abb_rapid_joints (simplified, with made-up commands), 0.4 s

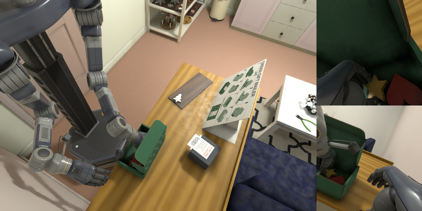R joints 14 -3 25 109 50 -74 -35, 438 -281 112, 28 35 -89, 95 1 31, 67, tips 15 6 124, 21 88 126, 4 88 125, -12 89 122, -28 90 108. L joints -56 41 26 52 -49 -71 62, 535 -87 23, 0 1 -100, -93 -36 0, 32, tips 15 -23 124, 21 -68 125, 4 -71 126, -13 -63 122, -28 -65 109. Torso joints 611. Base. Camera 721 -342 933, -23 49 -84, 88 48 3
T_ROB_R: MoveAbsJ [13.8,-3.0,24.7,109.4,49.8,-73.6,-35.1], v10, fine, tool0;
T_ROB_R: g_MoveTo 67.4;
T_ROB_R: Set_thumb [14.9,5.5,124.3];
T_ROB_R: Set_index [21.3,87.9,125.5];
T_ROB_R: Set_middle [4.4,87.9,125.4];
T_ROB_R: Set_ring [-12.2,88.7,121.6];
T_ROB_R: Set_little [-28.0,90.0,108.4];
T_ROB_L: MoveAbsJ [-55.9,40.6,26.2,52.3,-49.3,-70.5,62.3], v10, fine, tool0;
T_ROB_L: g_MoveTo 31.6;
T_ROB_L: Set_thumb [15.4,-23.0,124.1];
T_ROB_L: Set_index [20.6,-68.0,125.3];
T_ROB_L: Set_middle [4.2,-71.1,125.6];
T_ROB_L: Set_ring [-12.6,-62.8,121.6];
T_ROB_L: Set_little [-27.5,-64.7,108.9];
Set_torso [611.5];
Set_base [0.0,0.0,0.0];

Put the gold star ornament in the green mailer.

T_ROB_R: g_MoveTo 67.5;
T_ROB_R: Set_index [21.3,88.1,125.5];
T_ROB_R: Set_middle [4.4,88.1,125.4];
T_ROB_R: Set_ring [-12.2,88.9,121.6];
T_ROB_R: Set_little [-28.0,90.2,108.3];
T_ROB_L: MoveAbsJ [-55.8,40.9,26.0,50.6,-49.6,-69.7,63.5], v20, fine, tool0;
T_ROB_L: g_MoveTo 16.6;
T_ROB_L: Set_thumb [16.4,-39.5,120.1];
T_ROB_L: Set_index [20.6,-59.2,123.2];
T_ROB_L: Set_middle [4.3,-64.2,123.4];
T_ROB_L: Set_ring [-12.6,-63.3,121.6];
Set_base [0.0,-0.2,0.0];
